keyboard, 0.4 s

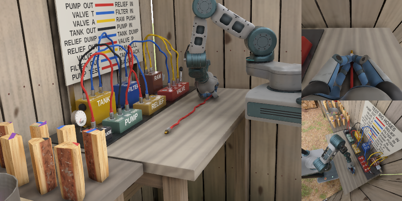R 279 421 1668, 37 61 70, 42 56 -71, 9, tips 0 -10 159, 11 0 161, 0 18 157, -18 0 157. Base. Camera 445, -2 26 97, 100 7 0

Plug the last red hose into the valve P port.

> r1 x9 thumb 0 20 -14 index -27 0 -23 middle 0 -29 -19 ring 29 0 -18
